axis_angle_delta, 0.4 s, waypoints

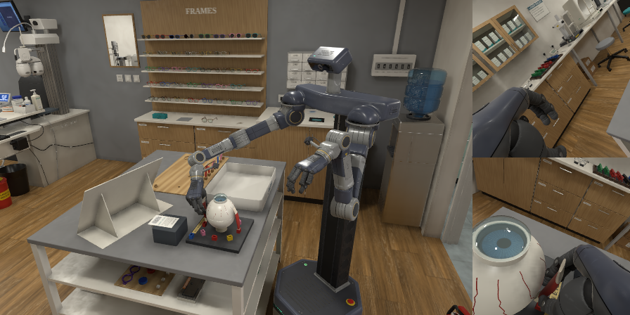R 654 -117 943, -20 23 -95, 76 65 -1, 13, tips 16 31 124, 24 57 125, 6 61 125, -10 43 56, -22 42 51. L 475 273 1170, 38 1 -92, -92 -10 -38, 38, tips 15 -20 124, 24 -73 125, 6 -73 125, -10 -40 66, -21 -39 60. Base. Camera 1154 997 1688, -48 -79 -38, -85 52 -2

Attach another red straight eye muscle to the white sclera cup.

right position: 0.2 0.4 -0.6; rotation: 0.82 0.00 0.57 0.5; gripper: 0.0; thumb: -0.1 0.6 -0.1; index: -0.1 -0.1 0.0; middle: -0.1 -0.6 -0.3; ring: 0.0 0.0 0.0; little: 0.0 0.0 0.0
left position: 0.0 -0.1 0.0; rotation: 0.83 -0.43 -0.36 0.1; gripper: 3.9; thumb: 0.0 0.0 0.0; index: 0.0 0.0 0.0; middle: 0.0 0.0 0.0; ring: 0.0 0.0 -0.1; little: 0.0 0.0 0.0
base: 0.0 0.0 0.0
